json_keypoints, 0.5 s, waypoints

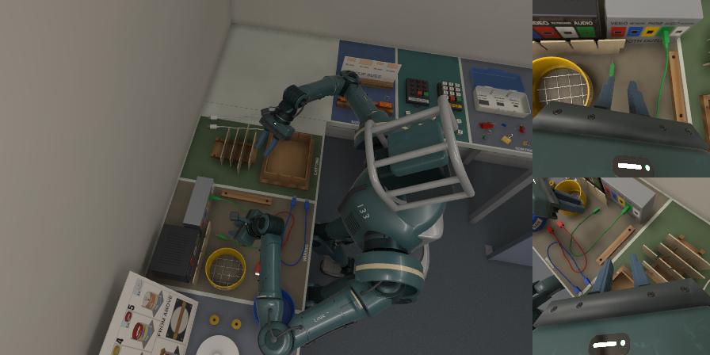R 427 -199 188, 39 51 -77, 80 -61 0, 30. L 477 64 83, 57 -18 -80, -31 -95 0, 25. Base. Camera 354 507 1221, 4 -50 -87, -99 -15 4
{"right": {"points": [380.6, -260.5, 279.8, 407.2, -184.2, 187.7, 446.8, -214.3, 187.6]}, "left": {"points": [409.6, 85.9, 179.4, 470.5, 42.5, 82.9, 484.5, 85.1, 83.0]}, "base": [0.0, 0.0, 0.000]}

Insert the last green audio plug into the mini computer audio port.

{"right": {"points": [381.0, -260.6, 279.7, 407.6, -184.3, 187.5, 447.2, -214.5, 187.4]}, "left": {"points": [404.7, 103.2, 174.3, 460.8, 57.5, 76.0, 477.1, 99.2, 76.1]}, "base": [0.1, 0.0, 0.000]}
